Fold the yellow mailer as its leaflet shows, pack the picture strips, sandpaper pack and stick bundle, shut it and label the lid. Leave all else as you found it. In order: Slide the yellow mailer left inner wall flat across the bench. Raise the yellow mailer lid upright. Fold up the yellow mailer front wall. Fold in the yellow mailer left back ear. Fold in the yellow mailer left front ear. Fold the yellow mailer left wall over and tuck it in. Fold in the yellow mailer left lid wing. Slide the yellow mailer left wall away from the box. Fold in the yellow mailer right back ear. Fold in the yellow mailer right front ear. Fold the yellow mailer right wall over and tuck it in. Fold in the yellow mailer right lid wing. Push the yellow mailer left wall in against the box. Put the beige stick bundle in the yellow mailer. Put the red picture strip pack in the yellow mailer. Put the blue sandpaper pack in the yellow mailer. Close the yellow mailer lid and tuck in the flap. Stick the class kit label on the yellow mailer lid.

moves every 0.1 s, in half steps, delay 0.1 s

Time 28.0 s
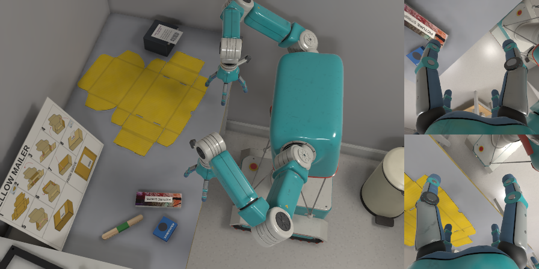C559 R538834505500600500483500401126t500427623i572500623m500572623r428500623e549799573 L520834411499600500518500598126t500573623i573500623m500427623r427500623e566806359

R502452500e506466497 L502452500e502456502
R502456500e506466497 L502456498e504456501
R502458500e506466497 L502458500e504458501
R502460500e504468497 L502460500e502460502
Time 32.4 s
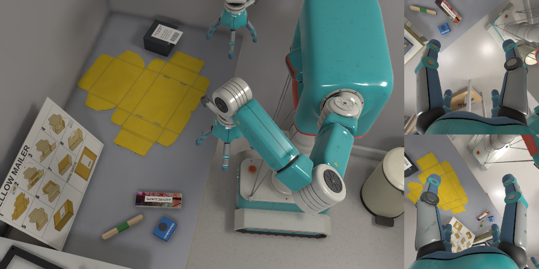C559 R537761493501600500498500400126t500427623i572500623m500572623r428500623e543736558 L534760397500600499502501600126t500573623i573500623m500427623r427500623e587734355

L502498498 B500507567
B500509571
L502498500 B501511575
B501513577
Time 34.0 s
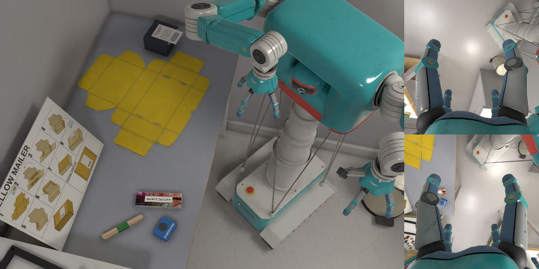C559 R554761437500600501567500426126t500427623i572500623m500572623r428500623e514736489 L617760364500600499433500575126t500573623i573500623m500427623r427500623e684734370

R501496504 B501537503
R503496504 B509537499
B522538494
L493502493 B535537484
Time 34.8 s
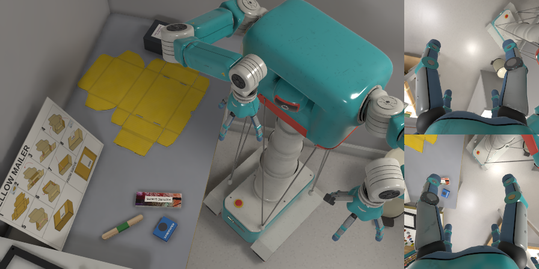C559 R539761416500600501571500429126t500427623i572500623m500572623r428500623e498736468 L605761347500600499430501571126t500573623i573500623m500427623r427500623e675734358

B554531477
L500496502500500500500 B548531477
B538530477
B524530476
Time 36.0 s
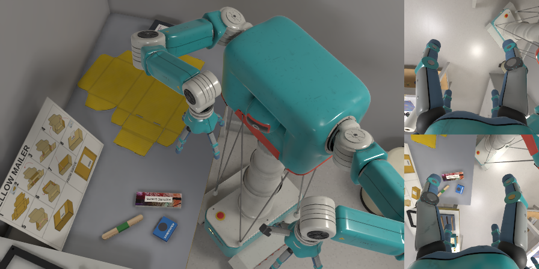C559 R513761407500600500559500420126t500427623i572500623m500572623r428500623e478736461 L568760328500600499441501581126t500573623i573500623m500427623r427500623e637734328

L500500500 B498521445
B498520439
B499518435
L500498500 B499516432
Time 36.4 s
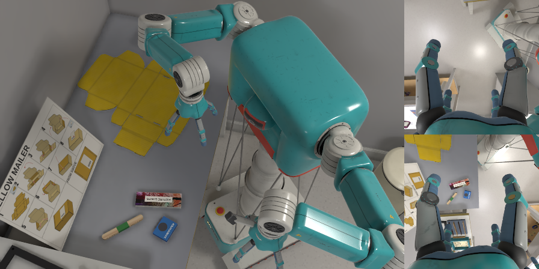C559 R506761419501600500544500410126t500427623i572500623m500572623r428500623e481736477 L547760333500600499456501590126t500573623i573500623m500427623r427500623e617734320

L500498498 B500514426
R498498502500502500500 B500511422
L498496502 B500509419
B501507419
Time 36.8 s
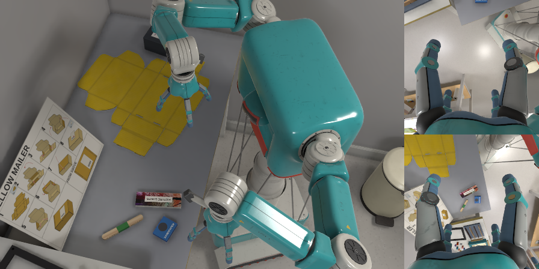C559 R501761436501600500523500403126t500427623i572500623m500572623r428500623e489736498 L521760342500600499478501597126t500573623i573500623m500427623r427500623e588734315

L500498500 B502504421
B502502420
B503500419
B503497422
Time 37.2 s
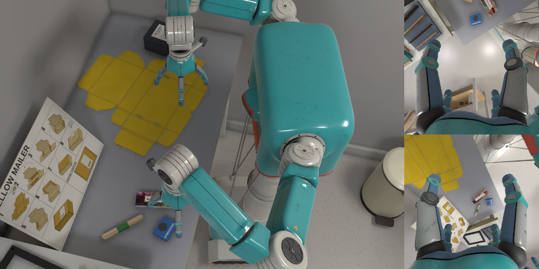C559 R500761455501600500499500400126t500427623i572500623m500572623r428500623e502736518 L497760359500600499501501600126t500573623i573500623m500427623r427500623e555734316

B503495426
L502498500 B502493431
B502491438
B501489443
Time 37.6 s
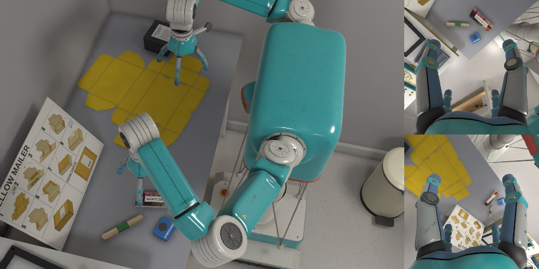C559 R501761472501600500477500403126t500427623i572500623m500572623r428500623e517736533 L477760379500600499523501597126t500573623i573500623m500427623r427500623e524734325

B501487451
B501485457
B500483466
L502498498 B500482474
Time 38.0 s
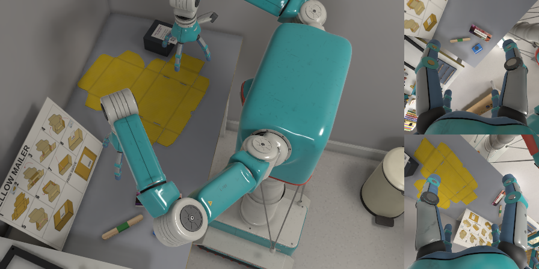C559 R503761483501600500463500407126t500427623i572500623m500572623r428500623e530736542 L466760395500600499537501593126t500573623i573500623m500427623r427500623e503734335

B500481477
B501480486
R504498497500498500500
hold
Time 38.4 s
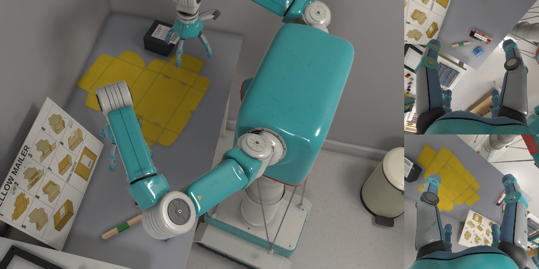C559 R504761486501600500459500409126t500427623i572500623m500572623r428500623e535736544 L464761400500600499541501591126t500573623i573500623m500427623r427500623e496734340

hold
hold
hold
R498508509500504500500e507498513 L500504508500506500500 B500500500
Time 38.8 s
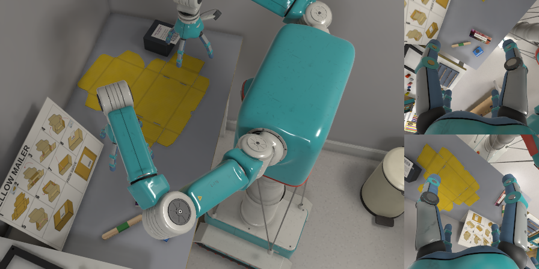C559 R505761486501600500460500408126t500427623i572500623m500572623r428500623e535736544 L464760399500600499541501591126t500573623i573500623m500427623r427500623e497734339

R495520519498508500500e513492524 L499512518502514500500
R494534534498514498500e522492541 L504520530502522500500
R486548543498518498500e524494542 L497528537502528502500
R479554549496522499500e525502544 L491534540502532502500
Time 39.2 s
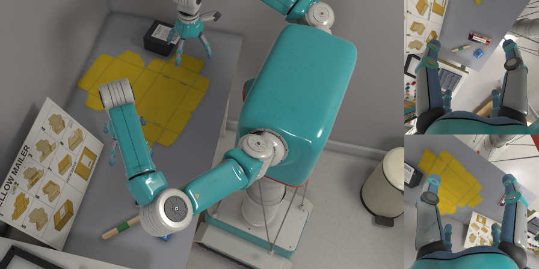C559 R504767492501600499452499412126t500427623i572500623m500572623r428500623e539735549 L464764405500600501553500585126t500573623i573500623m500427623r427500623e494735341

R483554548495522497500e518518541 L497532537502532500500
R490552547498520498500 L501526536502534500500
R489552549498522498500 L500528541504536501500
R485554552496524499500 L494530544504536501500
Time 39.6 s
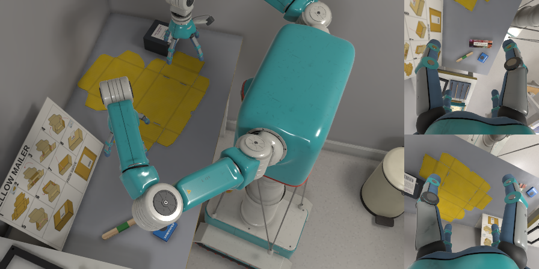C559 R499781503503600495437498422126t500427623i572500623m500572623r428500623e543740560 L463773414500600503574498567126t500573623i573500623m500427623r427500623e489738347

R483554552496524499500 L494528544502536500500
R485552550498522498500 L495528540502536500500
R487552549498522498500 L497526539504536501500
R487554549496522499500 L497526537504536501500
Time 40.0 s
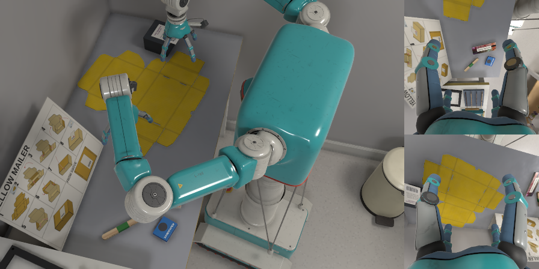C559 R495792513503600493426497433126t500427623i572500623m500572623r428500623e545746566 L461779422501600505588497547126t500573623i573500623m500427623r427500623e485741351

R485554550495522497500 L495528540502536502500
R485552550497522496500 L495528538502536500500
R485552548498522498500 L496528535504538499500
R487552547498522498500 L496526535504538501500
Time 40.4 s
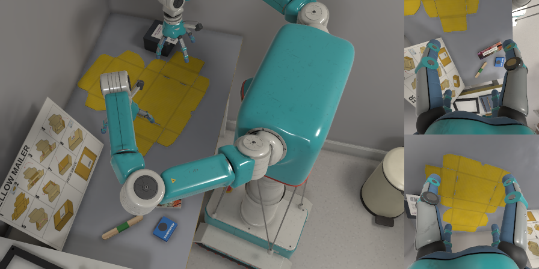C559 R491806525504599489415497448126t500427623i572500623m500572623r428500623e548756572 L460786432503600507598496517126t500573623i573500623m500427623r427500623e479746359

R487554547496522499500 L497524537502538502500
R487556547496520499500 L497526539502538500500
R486558543498516500500 L497526537504536499500
R486558535500512500500 L496528535504538501500
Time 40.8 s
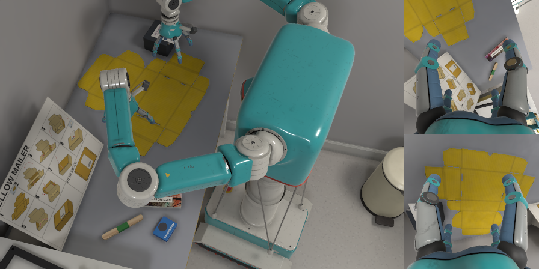C559 R488817534503599486408497460126t500427623i572500623m500572623r428500623e550761574 L459792439504600508600496492126t500573623i573500623m500427623r427500623e476749364

R489556529500510500500 L496526535502538502500e488514533
R491558526498506500500 L497526537502538500500e488514535
R490558524498504500500 L497526539504536499500
R491558518 L497528537504536501500
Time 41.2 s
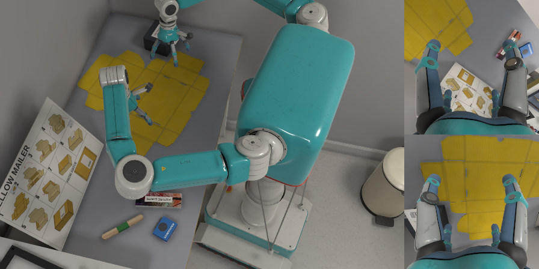C559 R485832541503599485406497466126t500427623i572500623m500572623r428500623e551770574 L458799449507599509592497461126t500573623i573500623m500427623r427500623e472754373

R491562516 L496528535504536501500
R491562516 L497526537502536500500
R493560516 L495528540502536500500
R494550513 L495528540504536501500
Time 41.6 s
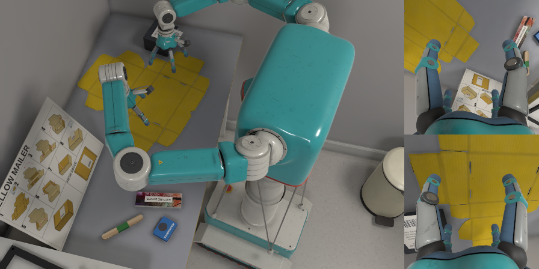C559 R483844545503599484406497466126t500427623i572500623m500572623r428500623e550776572 L457805456509599509580498440126t500573623i573500623m500427623r427500623e471757379

R496536509 L497528539504536501500
R499516504 L497528539502536502500
L496530542502534500500
L496532542502532500500
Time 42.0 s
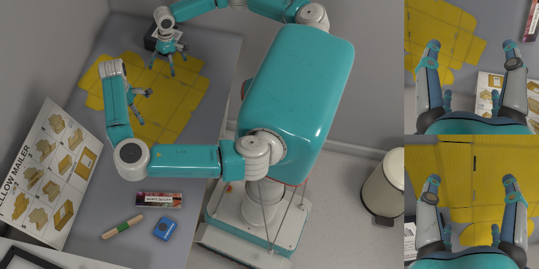C559 R482851547503599485406497466126t500427623i572500623m500572623r428500623e549781570 L456812465511599508560500420126t500573623i573500623m500427623r427500623e470762388

L496536543504532501500
L492548546504530501500
L490564545502526502500
L489580541502520500500e511536557
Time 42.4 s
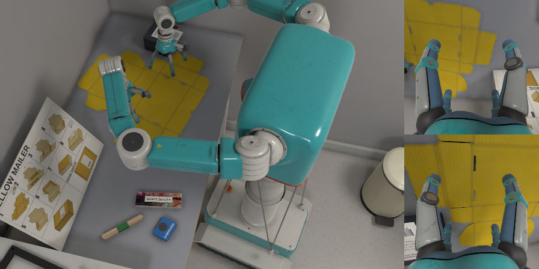C559 R482851546502599485406497467126t500427623i572500623m500572623r428500623e549781570 L454822475513599508540502408126t500573623i573500623m500427623r427500623e470767399

L487590537502512500500
L486594531
L487592527
L489570518
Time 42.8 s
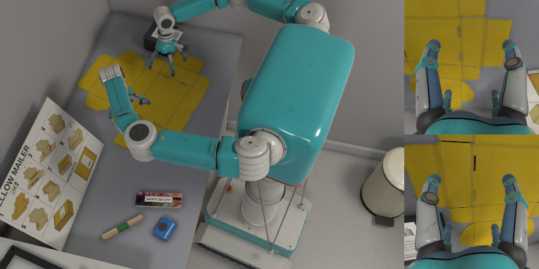C559 R482851547502599485406497467126t500427623i572500623m500572623r428500623e549781570 L451843482514599507533502406126t500573623i573500623m500427623r427500623e474777411

R502498500 L494544511
L497518505
hold
hold
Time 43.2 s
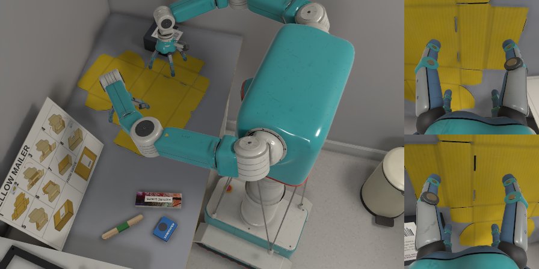C559 R482851547502599485406497467126t500427623i572500623m500572623r428500623e549781570 L449851485514599507533502406126t500573623i573500623m500427623r427500623e477783418

hold
hold
R502496498 L504496499
R504494497 L504494499
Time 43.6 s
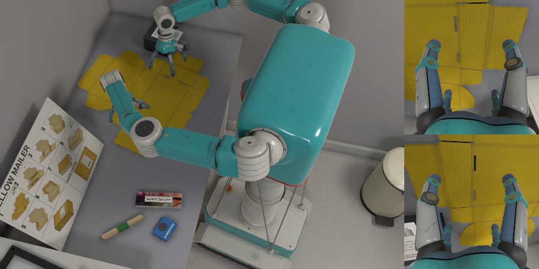C559 R482851547502599485406497467126t500427623i572500623m500572623r428500623e549781570 L450851485513599507533502406126t500573623i573500623m500427623r427500623e477783418

hold
hold
hold
R503510506 L504508501
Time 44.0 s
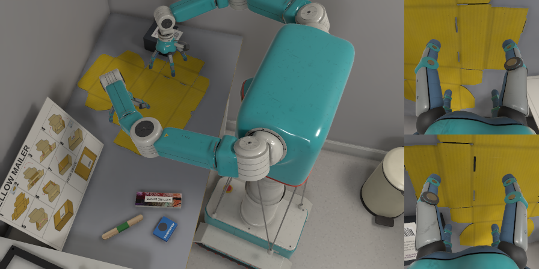C559 R483851546502599485406497467126t500427623i572500623m500572623r428500623e550781571 L450851485513599507533502406126t500573623i573500623m500427623r427500623e477783418

R506526511 L506522501
R509540515502502500500 L511540502500502500500
R509546515 L511546502
R508538509500500500500 L509538502
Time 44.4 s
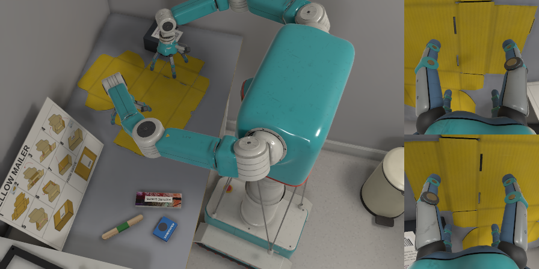C559 R484858549503599485406498467126t500427623i572500623m500572623r428500623e550784570 L451858485514599507532502405126t500573623i573500623m500427623r427500623e478785419

R507528503e497510494 L506528501
R504522499 L504522501
R503518495 L504520499
R509512494 L508514499
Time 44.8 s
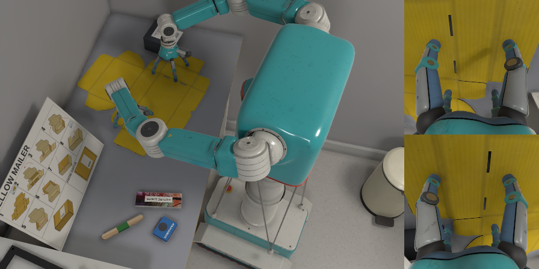C559 R484865550503599485406498467126t500427623i572500623m500572623r428500623e550787569 L452864486514599507532503405126t500573623i573500623m500427623r427500623e481789422

R513504492 L512508500
L516502499
R506498497 L518498499
R506498497 L515498495
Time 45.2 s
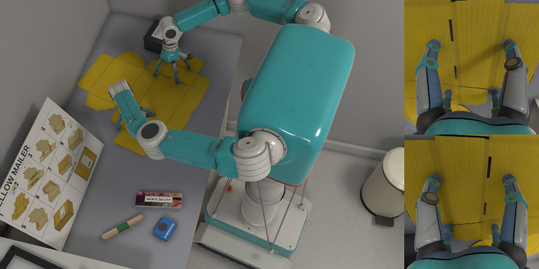C559 R486866548502599485406497467126t500427623i572500623m500572623r426500623e551788570 L455866486513599507532503405126t500573623i573500623m500427623r427500623e481791420

R507498497 L513498493
R513498492500498500500 L518496488498498500500e490494479
R520498486500496500500r502500501 L525496483
R525498481500496500500 L534498477500496500500
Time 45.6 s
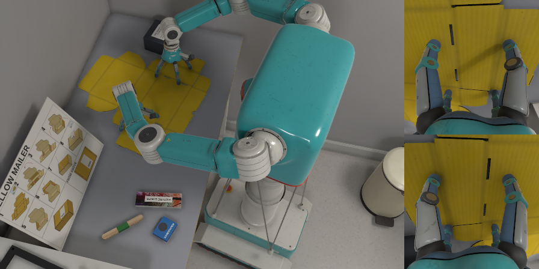C559 R488866547503599486406498466126t500427623i572500623m500572623r426500623e553788571 L459866484513599507533502406126t500573623i573500623m500427623r427500623e479791415

R530496478498496500500r503500501 L542500472500494500500
R536496475498494500500 L549498466500494500500
R540498472500492500500r503500501 L554496463500492500500
R543498470500492498500 L560498460500492500500r501500501
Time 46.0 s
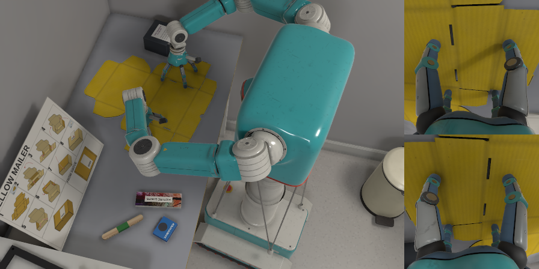C559 R496866542503599486408497461126t500427623i572500623m500572623r427500623e557788575 L469866477512599508538502407126t500573623i573500623m500427623r427500623e476792404

R547498467500492498500 L566498459500492500500e493500450
R548498464500492500500 L569498456500492498500e495500452
R550498464500492500500 L569498456500492498500r502500500e497502454
R550498464498492500500 L571500456500492500500r502500500
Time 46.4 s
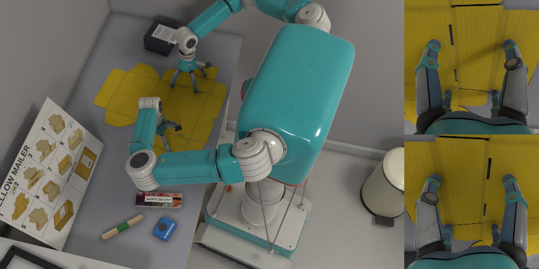C559 R506866535504599486410498456126t500427623i572500623m500572623r428500623e561787578 L483866468512599509543502410126t500573623i573500623m500427623r427500623e475792393

R550498462498492500500 L571498456500492500500
R548498463500492500500 L569498456500490500500
R546498465500492498500e507500505 L566500459500490500500
R545498467500492498500e505498503 L562500462500492500500
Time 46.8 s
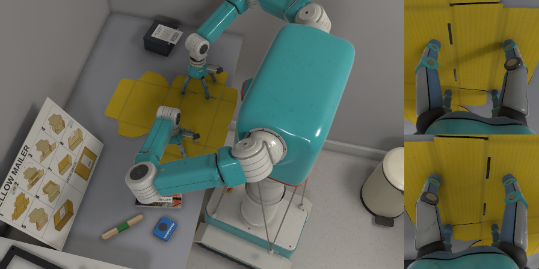C559 R516866527505599486413498451126t500427623i572500623m500572623r427500623e563788580 L498866459511599510549503413126t500573623i573500623m500427623r427500623e476794385

R541498470500492500500r502500501e505500503 L557498465500494498500
R536500473500494500500 L551498470500494498500
R532500476498494500500 L546498473500494500500
R527498479 L538498477500496500500
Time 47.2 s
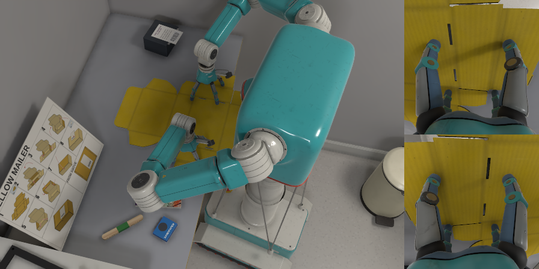C559 R523866521505599487416497447126t500427623i572500623m500572623r427500623e564788580 L509866453511599510553503415126t500573623i573500623m500427623r427500623e477796381

R523498483500496498500 L531498482500496500500
R516498489 L520498488r501500501
R507498495 L511498494
R499496504 L498496498
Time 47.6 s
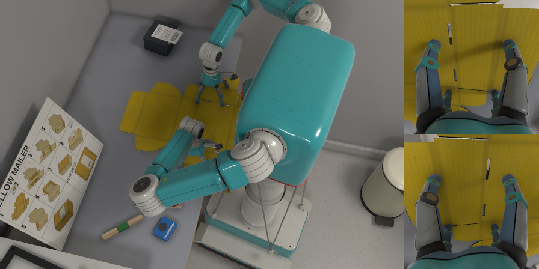C559 R528866519506599487417498444126t500427623i572500623m500572623r427500623e565789580 L514866450511599510555503416126t500573623i573500623m500427623r427500623e478798379

R490492512 L488490502r502500501
R488484514r502500501 L486482503
R490476512r500500501 L490474502r500500499
R495470505r499500500 L494470501r499500499
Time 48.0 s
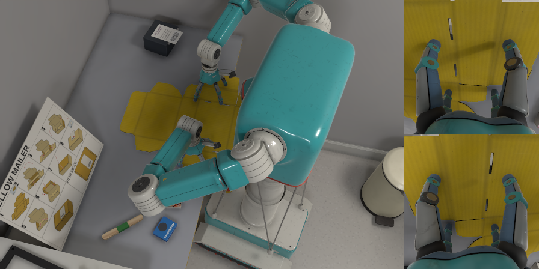C559 R526864521506599486417498445126t500427623i572500623m500572623r429500624e565788581 L512864450511599510555503416126t500573623i573500623m500427623r428500624e478797378

R498470502r499500499 L496472501
R498480500 L500482500
Rr499500499
R502496498
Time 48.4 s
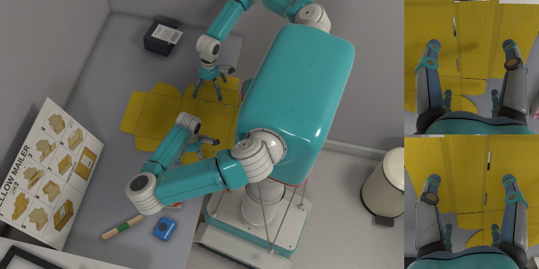C559 R525859521506599486417498445126t500427623i572500623m500572623r428500623e565785582 L511859450511599510555502416126t500573623i573500623m500427623r428500623e477794378

hold
hold
hold
hold
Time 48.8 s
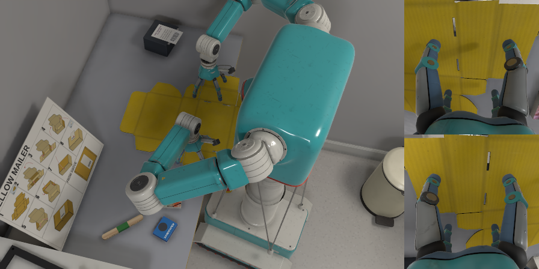C559 R525859521506599486417498445126t500427623i572500623m500572623r428500623e565784582 L511859450511599510555503416126t500573623i573500623m500427623r428500623e477794378

L500500500
hold
hold
hold
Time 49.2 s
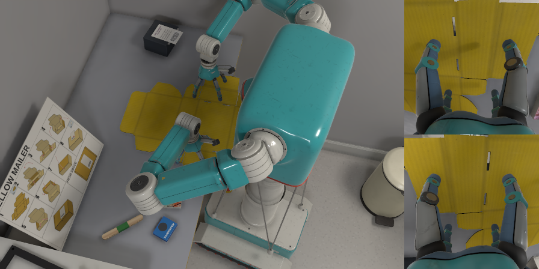C559 R525859521506599486417498445126t500427623i572500623m500572623r428500623e565784582 L511860450511599510555503416126t500573623i573500623m500427623r428500623e477794378

B496500501
B486500503
B472500506
B459500510
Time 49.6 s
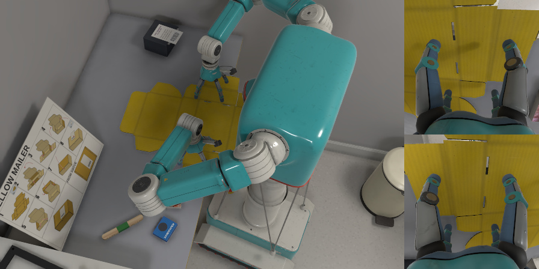C559 R528860520507599486417498444126t500427623i572500623m500572623r428500623e567784581 L514860449511599510555502417126t500573623i573500623m500427623r428500623e479794377

B449500512
B445500514
B444500515
B449500515
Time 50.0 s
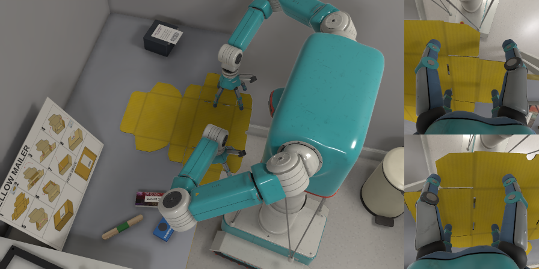C559 R547859509507599487419498442126t500427623i572500623m500572623r428500623e583784572 L536860438511599511557503418126t500573623i573500623m500427623r428500623e500794366

B458501513
B472501511
B486501510
hold
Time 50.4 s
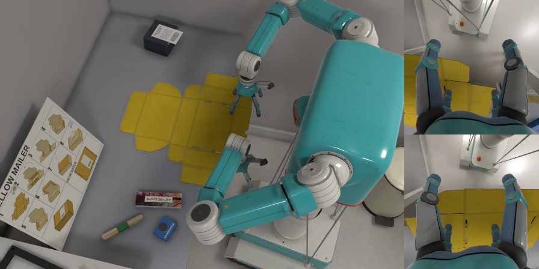C559 R561859502507599487420498440126t500427623i572500623m500572623r428500623e597784565 L551859430510599511559503419126t500573623i573500623m500427623r428500623e518794357

hold
hold
hold
hold
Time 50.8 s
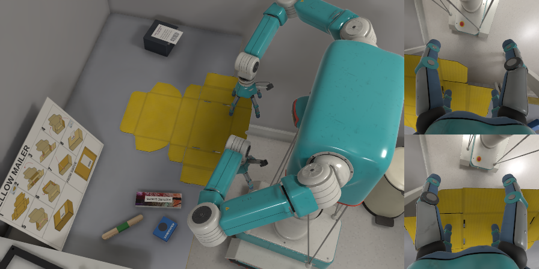C559 R560859501507599487420498439126t500427623i572500623m500572623r428500623e596784565 L551860430510599511560503420126t500573623i573500623m500427623r428500623e521794356

hold
hold
hold
B500500500
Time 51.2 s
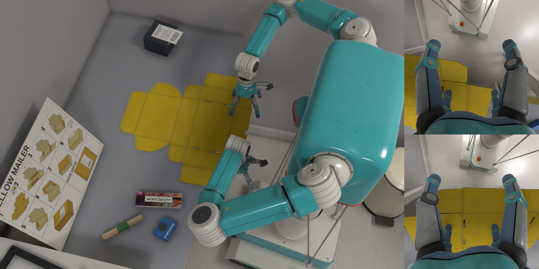C559 R560859502507599487420498439126t500427623i572500623m500572623r428500623e596784565 L550860430510599511560503420126t500573623i573500623m500427623r428500623e521794356

Lt500505498i505500498m500495498r495500498
Lt500516492i516500492m500484492r484500492
Lt500525483i526500483m500474483r474500483
Lt500525479i526500478m500474478r473500478
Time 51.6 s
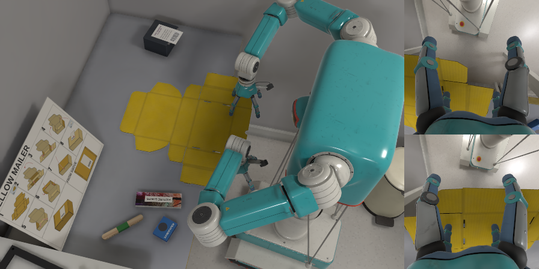C559 R560859502507599487420498439126t500427623i572500623m500572623r428500623e596784565 L550860430510599511560503420126t500583619i583500619m500417619r418500619e521794356

Lt500517484i518500483m500482483
Lt500509491
Lr495500494
hold
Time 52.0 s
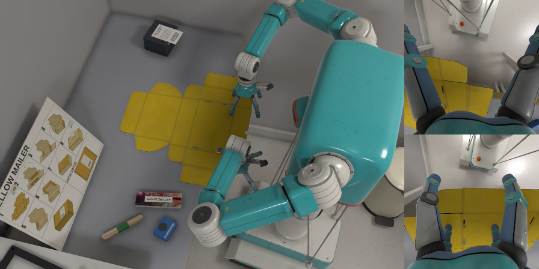C559 R560859502507599487420498439126t500427623i572500623m500572623r428500623e596784565 L550860430510599511560503420126t500604601i603500601m500397601r399500603e521794356

Rt500503500i497500500m500497500r503500500 L500498500
R495498493t500512500i489500500m500489500r512500500 L487498498500504500500
R487498484502500502500t500512500i488500500m500488500r512500500 L471498497500508502500
R482500479t500510499i489500499m500489499r511500499 L444498494498514502500
